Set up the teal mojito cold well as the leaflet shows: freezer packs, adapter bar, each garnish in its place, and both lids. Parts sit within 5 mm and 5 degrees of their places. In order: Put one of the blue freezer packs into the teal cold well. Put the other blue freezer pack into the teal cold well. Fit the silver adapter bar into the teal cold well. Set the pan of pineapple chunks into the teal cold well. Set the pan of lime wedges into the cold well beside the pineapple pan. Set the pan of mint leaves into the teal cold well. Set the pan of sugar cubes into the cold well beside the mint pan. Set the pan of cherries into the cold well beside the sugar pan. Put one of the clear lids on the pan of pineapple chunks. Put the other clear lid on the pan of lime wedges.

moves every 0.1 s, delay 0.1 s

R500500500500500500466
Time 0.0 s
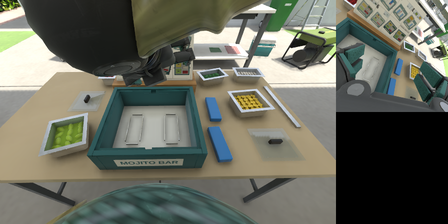C546 R494539326512559580592464512112e598461263 E522547

R503501500
R509503500499502501500
R520505501498504502500
R531508501497505503500
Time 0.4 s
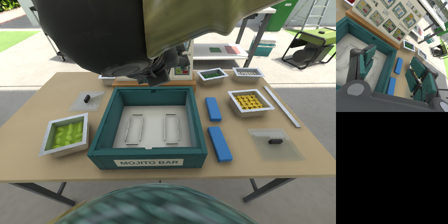C546 R500541326514561578594466509078e602463262 E522547

R541511502496506504500
R548513503495508505500
R551514504495509505500e545523491
R550514505495509505500
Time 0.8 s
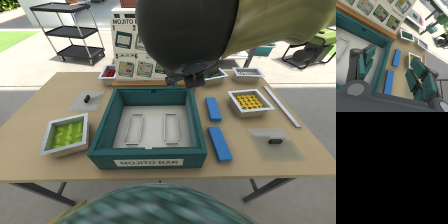C546 R521547328518567572597474501078e620471258 E522547

R550514506495509505500
R551514505495509505500
R551514503495509505500
R550513502495509505500e540530482
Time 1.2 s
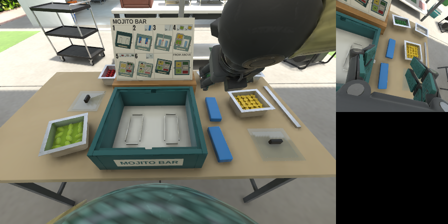C546 R541552330520573565598481491078e639483251 E522547

R550513502495509505500
R551513502495509504500
R551513500495508504500
R550512499495508504500
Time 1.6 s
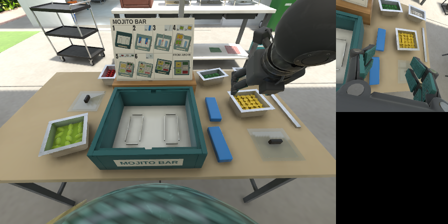C546 R563558331522580556597487480078e655497241 E522547

R551513498496509505500e529535473
R551513498496509505500e527536473
R550513498495509504500e524533473
R550513498495509504500
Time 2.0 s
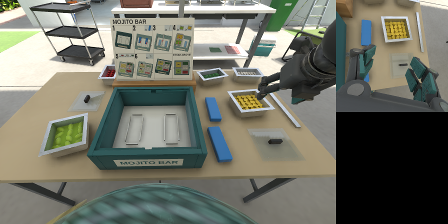C546 R589564330522586546594493467078e668513229 E522547

R550513499495509505500
R551514499495509505500
R551514499495509504500
R550513500495509504500
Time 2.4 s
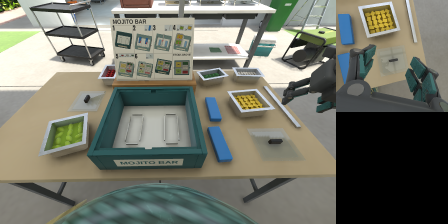C546 R611571330521591537589498455078e675526217 E522547

R547512501495508504500
R542511501496507504500e507521487
R532508501497506503500e505516492
R520504501498504501500
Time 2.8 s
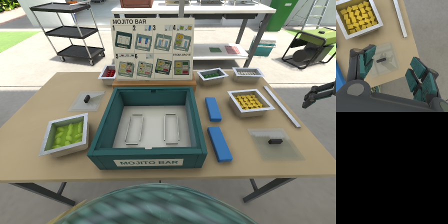C546 R627575331518594530585501447078e678535211 E522547

R509501501499502500500
R502500500
hold
hold
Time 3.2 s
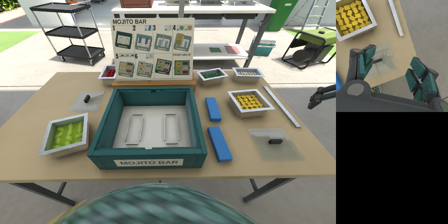C546 R630575331518594529584500446078e678536210 E522547

hold
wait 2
R499499501
R498499501
hold
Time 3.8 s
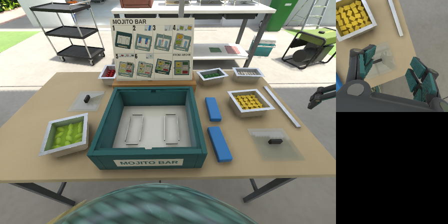C546 R629575331518594529584500446078e678536211 E522547

hold
hold
B500500498
B500500491
B500500482
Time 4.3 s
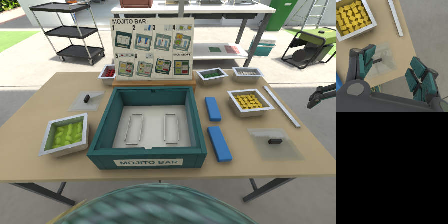C546 R629575331518594529584500446078e678535209 E522547

R500499499 B500500473
R500499499 B500500465
R500499499 B500500457
B500500449
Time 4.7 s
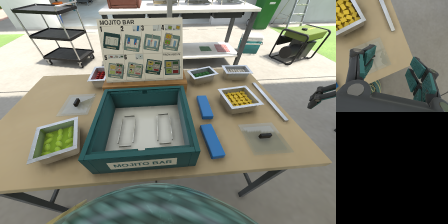C546 R629575331518594529584500446078e678536207 E522547

R500500499 B500500442
B500500437
B500500431
B500500426
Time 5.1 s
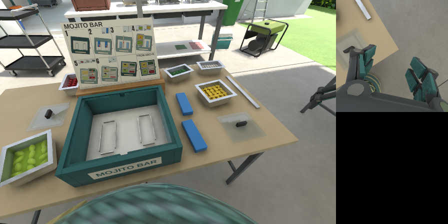C546 R630575331518594529584500446078e678536205 E522547

R500499499 B500500424
B500500421
B500500419
B500500419
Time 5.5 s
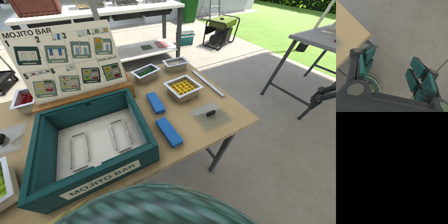C546 R630575330518594529584500446078e678536204 E522547

B500500418
B500500421
B500500424
B500500427
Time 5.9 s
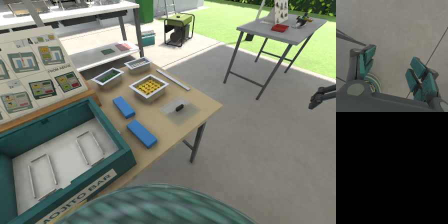C546 R630575331518594529584500446078e678536205 E522547

B500500431
B500500437
B500500442
B500500449
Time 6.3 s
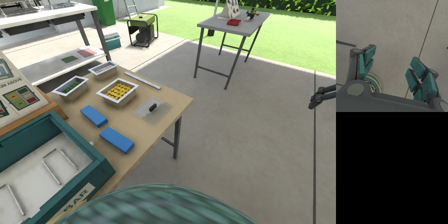C546 R630575331518594529584500446078e678536206 E522547

R498499501 B500500457
B500500465
B500500473
R499500501 B500500482
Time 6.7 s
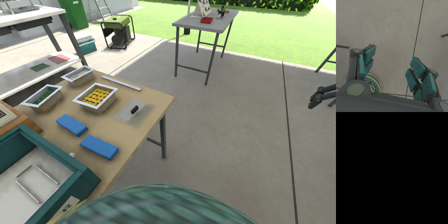C546 R629575331518594529584500446078e678536210 E522547

R499500502 B500500491
B496500497
B485500500
B471500501
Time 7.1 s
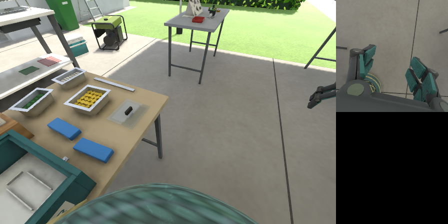C546 R629575331518594528584500446078e677535209 E522547

B459500500
R498498498 B450500500
B444500500
B441500500
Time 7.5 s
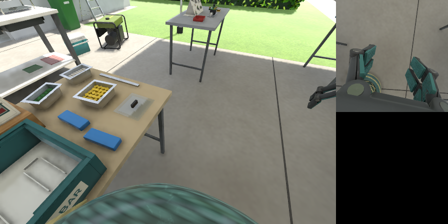C546 R629575331518594529584500446078e678535210 E522547

B443500499
B449500499
B458500499
B470500499
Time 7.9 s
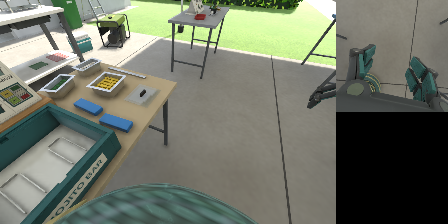C546 R629575331519594529584500446078e678536209 E522547

B484500500
B495500503
B500500509
B501500517
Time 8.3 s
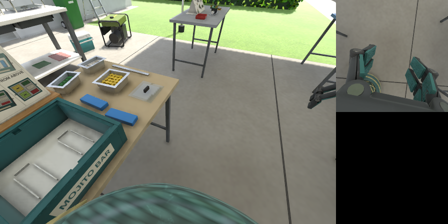C546 R629575331518594529584500446078e678536210 E522547

B501500525
R498500501 B501500533
B500500541
R499500501 B500500548
